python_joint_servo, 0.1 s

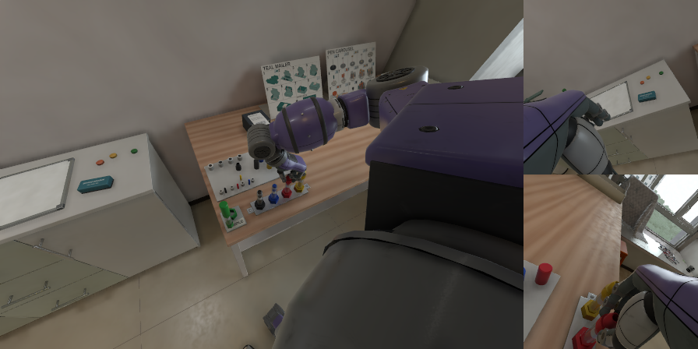R joints 85 71 -97 116 65 -105 171, 306 -393 100, 0 0 -100, -53 -85 0, 15, tips 15 30 124, 26 59 125, 6 60 125, -10 43 56. L joints 96 60 -38 117 73 -106 44, 447 264 445, 0 0 -100, -100 0 0, 96, tips 15 12 123, 21 -106 124, 4 -106 125, -13 -107 122. Torso joints 497. Base. Head -45 50. Camera 103 -54 578, 45 -45 -77, -71 -71 0
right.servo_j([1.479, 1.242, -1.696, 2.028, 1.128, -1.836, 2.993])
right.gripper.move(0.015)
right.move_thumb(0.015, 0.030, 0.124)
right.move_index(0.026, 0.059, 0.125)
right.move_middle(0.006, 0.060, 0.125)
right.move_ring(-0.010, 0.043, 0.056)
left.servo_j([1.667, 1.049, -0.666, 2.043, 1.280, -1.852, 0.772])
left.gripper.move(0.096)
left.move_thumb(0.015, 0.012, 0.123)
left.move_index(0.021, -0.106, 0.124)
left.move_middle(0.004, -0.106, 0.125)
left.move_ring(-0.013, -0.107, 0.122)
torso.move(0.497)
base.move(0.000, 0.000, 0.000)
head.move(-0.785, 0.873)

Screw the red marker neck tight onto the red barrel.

right.servo_j([1.477, 1.248, -1.700, 2.044, 1.108, -1.834, 2.974])
right.gripper.move(0.001)
right.move_thumb(0.016, 0.034, 0.123)
right.move_index(0.025, 0.057, 0.125)
right.move_middle(0.006, 0.059, 0.124)
